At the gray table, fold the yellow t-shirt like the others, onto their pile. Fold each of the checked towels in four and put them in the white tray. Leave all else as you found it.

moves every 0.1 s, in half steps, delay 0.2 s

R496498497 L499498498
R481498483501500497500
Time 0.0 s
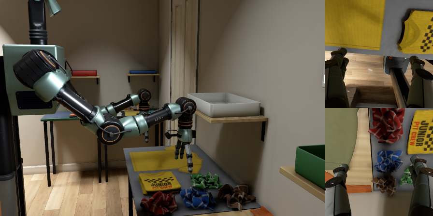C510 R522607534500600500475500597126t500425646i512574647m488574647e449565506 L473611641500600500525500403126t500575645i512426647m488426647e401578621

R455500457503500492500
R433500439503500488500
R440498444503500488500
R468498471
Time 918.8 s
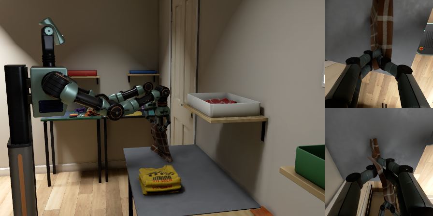C510 R499609675503599515403507475000t500498645i512504646m488503647e431571625 L482609715516597480407508463000t500500643i512496647m488496647e398571705

R474528488 L476526487498498505500
R473530486502500504500 L474528488498496505500
R474528488502500504500 L474530488499496503500
R476528487 L474528488499496503500
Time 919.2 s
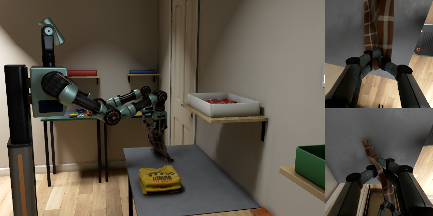C510 R494615672501599515403505474000t500498645i512504646m488503647e427577624 L477615713514597480408505461000t500500643i512496647m488496647e395578703

R474530488502500504500 L473530486499496503500
R475530485504500503500 L476528487498494501500
R476530482505500502500 L475530485498494501500
R477530484505500502500 L476530487500494500500
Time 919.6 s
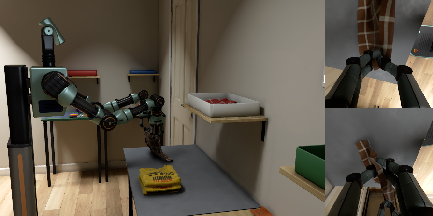C510 R490621670499599517403503474000t500498645i512504646m488503647e423584622 L472621710512597479409503458000t500500643i512496647m488496647e391584700

R480526485505500502500 L478528486501496502500
R487516491 L485516492
R494504496502500499500
R497498499
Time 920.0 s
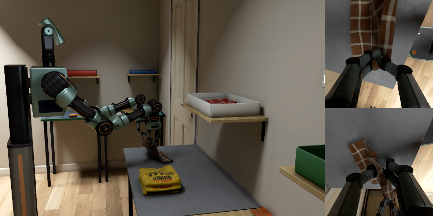C510 R485628667498598520403503475000t500498645i512504646m488503647e418590619 L468628708513597479411502454000t500500643i512496647m488496647e386589697

hold
hold
R500498500 L500498500
R504498503 L504498500 B497500500
R509498505 L508498503 B494500500
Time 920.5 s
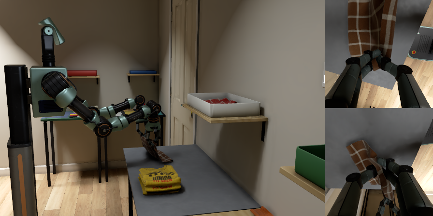C510 R485629667498598521403503475000t500498645i512504646m488503647e417591618 L467629707512597479411501454000t500500643i512496647m488496647e386590696

R512498506 L512496506499498498500 B492500500
R514494507 L514496507 B490500500
R519496508 L519498508 B488500500
R524498509 L523498511 B486500500
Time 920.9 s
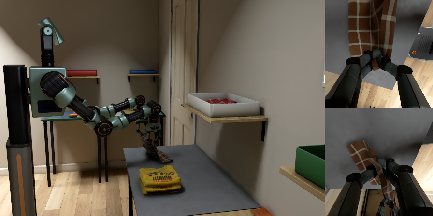C510 R485629667498598521403503475000t500498645i512504646m488503647e417590618 L468629707512597479411501454000t500500643i512496647m488496647e385588697

R524498509 L524496513 B485500500
R527498510 L526496512 B484500500
R527498511 L527496511 B484500500
R526496512 L525498510 B484500500
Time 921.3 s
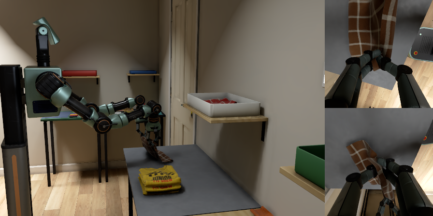C510 R485629667498598521403503475000t500498645i512504646m488503647e417585616 L468629708513597479411501453000t500500643i512496647m488496647e384584698

R523496511 L525498510 B485500500
R522498509 L522498509 B486500500
R521498508 L520496510 B487500500
R519498507 L515498508 B489500500
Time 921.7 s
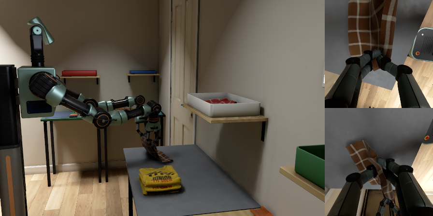C510 R485629667498598521403503475000t500498645i512504646m488503647e417578615 L467629707513597479411501453000t500500643i512496647m488496647e383576698

R513496505 L512496506 B492500500
R508496503 L509496505 B494500500
R503498501 L505498502 B496500500
hold
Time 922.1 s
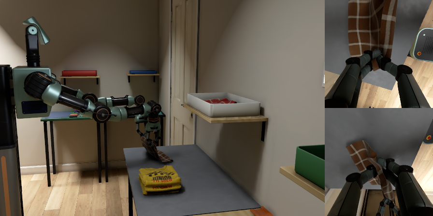C510 R485629667498598521403503475000t500498645i512504646m488503647e417570614 L467629707513597479411502454000t500500643i512496647m488496647e382568699

R497496499
hold
hold
hold
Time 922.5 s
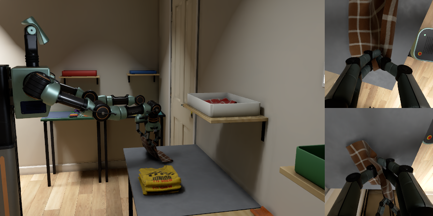C510 R485629667498598521403503475000t500498645i512504646m488503647e417569613 L468629707513597479412502453000t500500643i512496647m488496647e383565700

hold
R484508494 L484508494500498500500
R475520490 L473520490
R467530487 L465528488498496501500
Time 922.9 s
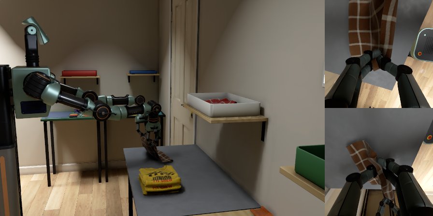C510 R485629667498598521403503475000t500498645i512504646m488503647e417569613 L468629707513597479412502453000t500500643i512496647m488496647e383565700

R467526487 L468524489500496500500
R467526487 L468526489501496502500
R470526488 L468526489499494503500
R470526488 L469524490499494503500
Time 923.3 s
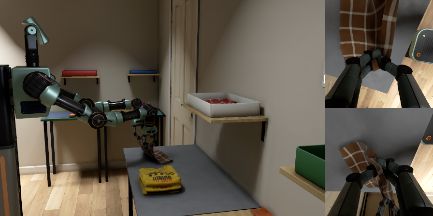C510 R479635665498598521403504475000t500498645i512504646m488503647e412578612 L462635705513597479413501451000t500500643i512496647m488496647e377576697

R468526489 L469526490499494503500
R468524489 L470524488498494501500
R470524488503500501500 L468524489498494501500
R469524486 L468524489499492503500
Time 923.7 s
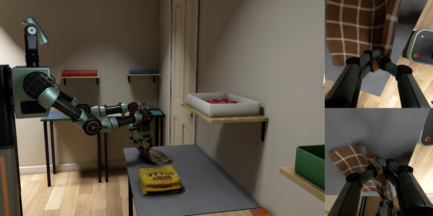C510 R473641663498598521403504475000t500498645i512504646m488503647e405586611 L456641703512597479415499447000t500500643i512496647m488497647e372584694

R469524486503500501500 L468524489499492503500
R468522489504500500500 L469522486500492500500
R467522487505500502500 L467522487500492500500
R469520486505500502500 L467520487499490503500
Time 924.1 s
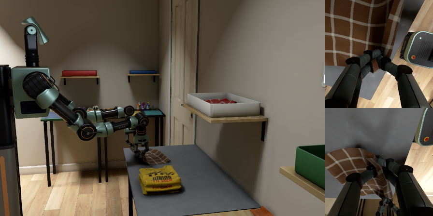C510 R467646660498597523403504475000t500498645i512504646m488503647e399592608 L449646701512597479418498443000t500500643i512496647m488497647e366591691

R468520484 L467520487497490504500
R468520484505500502500 L466520485499490503500
R468518484505500502500 L467518487499490503500
R480510490 L478510491
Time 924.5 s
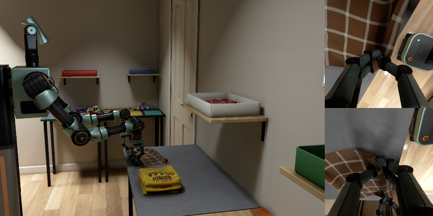C510 R460651657497597526403503475000t500498645i512504646m488503647e392598606 L443651699512597479422496437000t500500643i512496647m488497647e360597687

hold
R498498501
L500498500500498500500
hold
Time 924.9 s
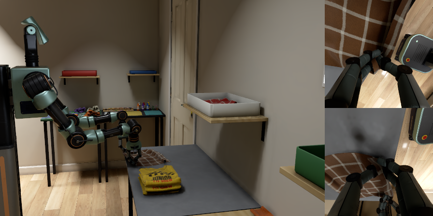C510 R457653656496596528403504475000t500498645i512504646m488503647e388601603 L439653697512597479424495435000t500500643i512496647m488497647e356600685

hold
R496496497502500499500t500524484i500482490m500479488 L496498500499500498500t500480488m500519489
Rt500512491i500493495m500491493 L496498502496502497500t500492494i500509494m500508494
Rt500487499i500513500m500513499 L496498502t500515501i500488499m500488499
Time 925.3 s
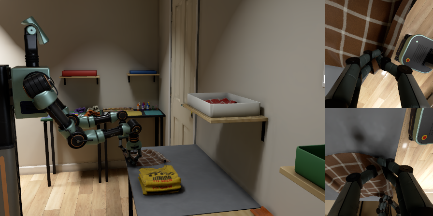C510 R457653656496596528403503475000t500498645i512504646m488503647e388601603 L440653697512597479425496434000t500500643i512496647m488497647e356600685

R499496498503500501500t500474501i500522501m500528500 L496496502495500498500t500532502i500475499m500473500
R498496496t500467502i500523502m500529501 Lt500534504i500475500m500473501
Rt500476501i500521501m500522500 L496498500496500497500t500525502i500479500m500477500
R496498497t500489500i500512500m500509500 L497498499496500497500t500509500i500490500m500489500
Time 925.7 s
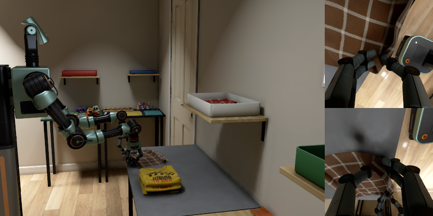C510 R457653656496595529403504475020t500482645i512518646m488519647e388602603 L439653698514596476425495435021t500520645i512481646m488482647e355600686

R496496497502498499500t500497500 L496498500495500498500m500496500
Ri500502500
R499498498t500501500
hold
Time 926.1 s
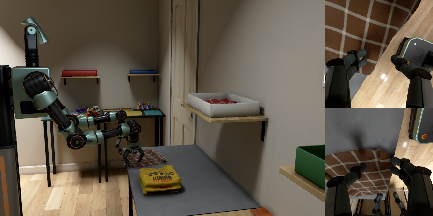C510 R456652655496595530403504475051t500465646i512533647m488533647e387602602 L439653697515595473424494435050t500534645i512467646m488467647e355601687

hold
hold
L498496501
R501490497 L499490503502502499500
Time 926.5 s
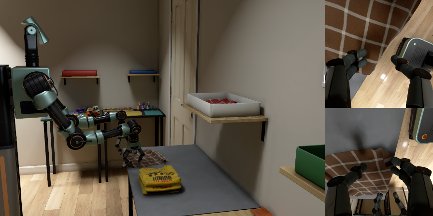C510 R457652655496595530403504475050t500466646i512533647m488533647e387602602 L439653697515595473424494435050t500534645i512467646m488467647e354601687

R503484496 L500484504502504499500
R505482497 L502482504
R504486498 L503484505502502499500
R504486498498500501500 L502486504502502499500
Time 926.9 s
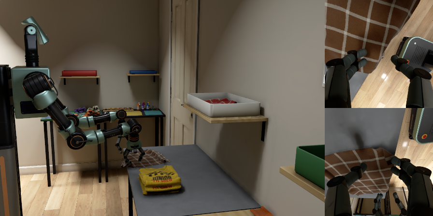C510 R457651655496595530403504475050t500466646i512533647m488533647e388602602 L439651698515595474423494436050t500534645i512467646m488467647e355601687

R502488499 L501488502
R502490499 L500490500500502500500
hold
L498498501
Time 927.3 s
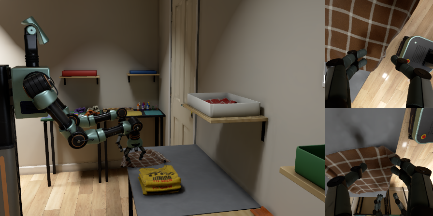C510 R458648655496595530403503475050t500466646i512533647m488533647e389601602 L440648699515595474423495437050t500534645i512467646m488467647e356600688

hold
hold
hold
hold
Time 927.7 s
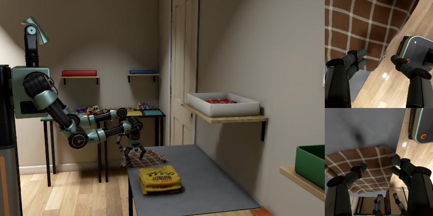C510 R458648655496595530403503475050t500466646i512533647m488533647e390601602 L440648699515595474422495437050t500534645i512467646m488467647e356600688

R498500501
hold
hold
R499498498
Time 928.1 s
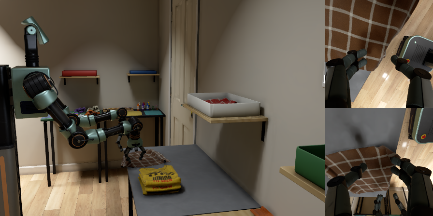C510 R458648655496595530403503475050t500466646i512533647m488533647e390601602 L440648699515595474422495437050t500534645i512467646m488467647e356600688

hold
R499496498 L499496498502504499500
R500494500 L500494500503512496500
R502492499 L501490502505520496500
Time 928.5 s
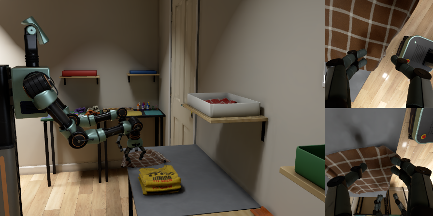C510 R458648655496595530403503475050t500466646i512533647m488533647e390601602 L440648699515596474422495437050t500534645i512467646m488467647e356600688

R502492499497500499500 L500490504505522496500
R502490499 L501490502505524496500
R502490499 L499490503506524493500
R504490498 L501490502506524493500
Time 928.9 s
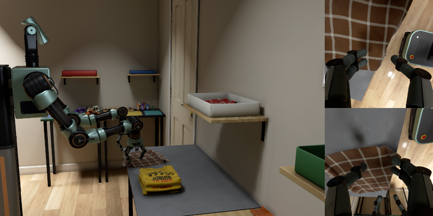C510 R459647655496596529403503475050t500466646i512533647m488533647e390601603 L440647700514596475414499448050t500534645i512467646m488467647e357599688

R504490498497500499500 L501490502506526495500
R504490498 L502488504506528495500
R502490499 L502488504506528493500
R504490498498500501500 L501488506506528493500
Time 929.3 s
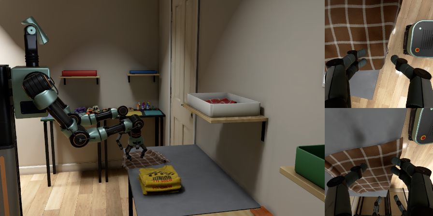C510 R460645655496596527403503474050t500466646i512533647m488533647e391600603 L441645700514596476406505465050t500534645i512467646m488467647e358599688

R504488498497500499500 L502488504506530495500
R504488498497500499500 L502488504506532495500
R504490498497500499500 L502488504506532495500
R504490498 L500488504506532493500
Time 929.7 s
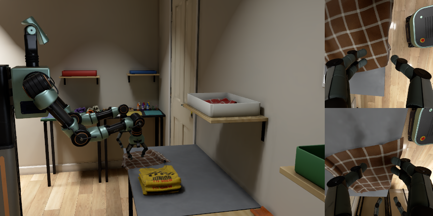C510 R461644654496596526403503474050t500466646i512533647m488533647e393599604 L442643701513597478401510486050t500534645i512467646m488467647e359598689

R504488500 L502488504506532493500
R504488500497500499500 L502488504506534493500
R504488498 L502486504506534495500
R504490498 L503488505506534495500
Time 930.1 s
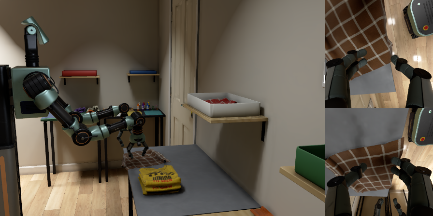C510 R462642654496597525403503474050t500466646i512533647m488533647e394598604 L442641702512597479402515510050t500534645i512467646m488467647e360597689

R505490497497500499500 L502488504506534495500
R505490497 L502490504507536492500
R504488500497500499500 L502488504507536492500
R504488498 L503488505506538495500
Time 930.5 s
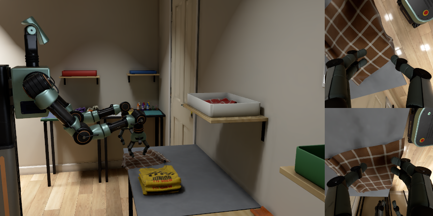C510 R464640654497597523403503474050t500466646i512533647m488533647e395597605 L443639703511597480408518535050t500534645i512467646m488467647e362595690

R504490498498500501500 L503488505506538495500
R504492498496500502500 L503490505506536495500
R506490499 L502490504506538493500
R504488500497500499500 L502490504506538493500
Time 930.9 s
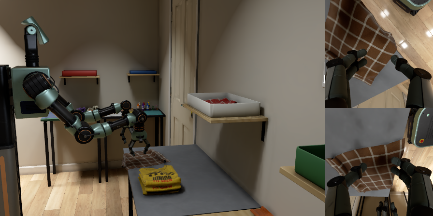C510 R465638654497598521403502474050t500466646i512533647m488533647e396596606 L444637705510598482422519559050t500534645i512467646m488467647e363594690

R504490498 L501490506506538495500
R504492498497500499500 L503490505506538495500
R505492497497500499500 L503492505506538495500
R506492499497500499500 L502494504506538495500
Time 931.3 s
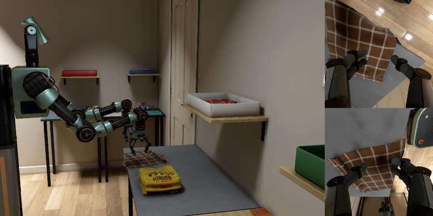C510 R466637654497598520403502474050t500466646i512533647m488533647e398594606 L445635706510598483442519579050t500534645i512467646m488467647e364593691

R506490499497500499500 L503492505506538495500
R504492498497498499500 L503492505506538495500
R504494498497498499500 L503492505506538495500
R504494498497500499500 L502494504505538496500
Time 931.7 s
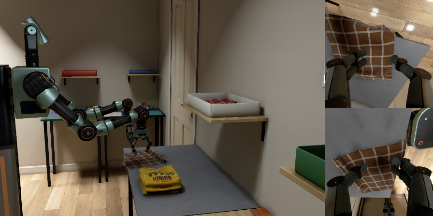C510 R468635654497598517403502474050t500466646i512533647m488533647e400593607 L446634707509598485466517593050t500534645i512467646m488467647e366592691

R506492499 L502494504505538496500
R506492499497500499500 L500494504506536495500
R505494497 L503494505507536497500
R504494498497500499500 L502496504505536497500
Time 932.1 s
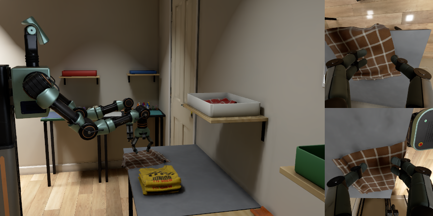C510 R469635653497599516404502474050t500466646i512533647m488533647e401591608 L446633708508599486493515599050t500534645i512467646m488467647e367590692

R504494498 L502494504505536496500
R504494498498500501500 L500496504505536496500
R504496498498500501500 L503496505505534497500
R504496498497500499500 L502498504504534498500
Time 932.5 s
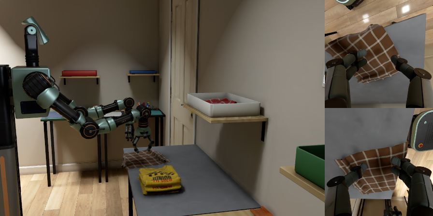C510 R471634653498599514404501473050t500466646i512533647m488533647e402590608 L447633709507599488520510598050t500534645i512467646m488467647e368589692

R504496498497500499500 L502496504504534498500
R504494498 L500496504505532497500
R504494498497500499500 L500496504505532496500
R502496499 L501498502503524496500
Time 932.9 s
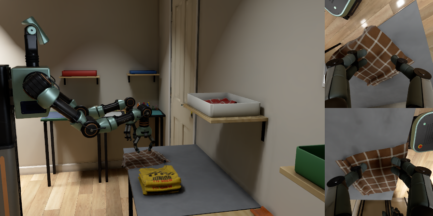C510 R472633653497599512404501473050t500466646i512533647m488533647e404589609 L448633711506599489543507590050t500534645i512467646m488467647e369588693

L500498500502512499500
hold
L497498499
hold
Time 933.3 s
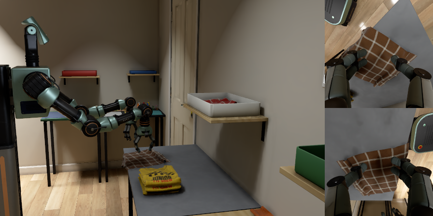C510 R473633653498599511404501473050t500466646i512533647m488533647e404588609 L448633711506599490556505583050t500534645i512467646m488467647e370587693

R499498498 L498498501500506500500
R501498497 L497498504500518500500
R504498498498498501500 L498496505502526499500
R504498498 L500496504504528498500
R504496498 L501496502503528496500
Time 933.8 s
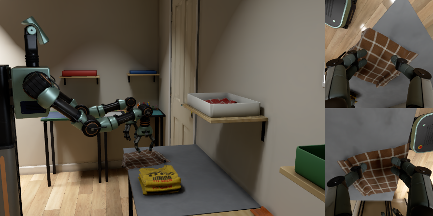C510 R473633653498599511404501473050t500466646i512533647m488533647e405588609 L448633712505599490562505578050t500534645i512467646m488467647e370587694

R504496498497500499500 L501498502503526496500
R502496499 L499498503504524498500
R500496500 L500498504502524499500
R502496499 L501498502502524499500
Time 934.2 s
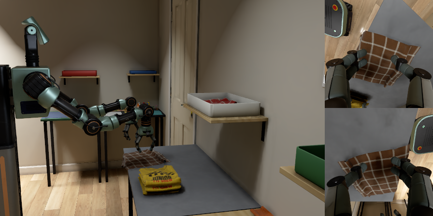C510 R474633653497600509404500473050t500466646i512533647m488533647e406586609 L449632712505599491576502565050t500534645i512467646m488467647e370586694

L501498502502522499500
L500498500502516499500
R499498498497500499500
hold
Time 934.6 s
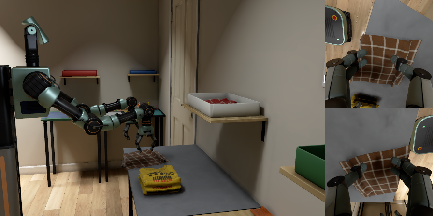C510 R475633653497600509404500473050t500466646i512533647m488533647e407585609 L449633713504600492586501552050t500534645i512467646m488467647e371585694

R497496499500500500500
hold
hold
B502496504
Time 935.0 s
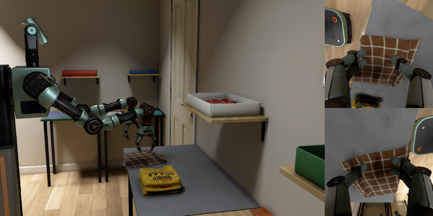C510 R475632653497600508404500473050t500466646i512533647m488533647e407585610 L449633713504600492587501550050t500534645i512467646m488467647e371585694

B508485516
B515472531
R505502496 B519465539
B517467536
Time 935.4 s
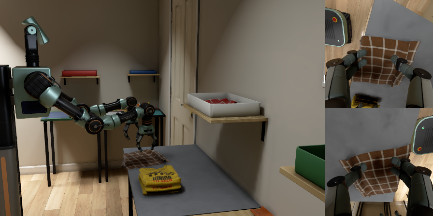C510 R476632655498600508405500470050t500466646i512533647m488533647e409585610 L449632715505600492585500553050t500534645i512467646m488467647e372585694

B510479522
hold
hold
hold
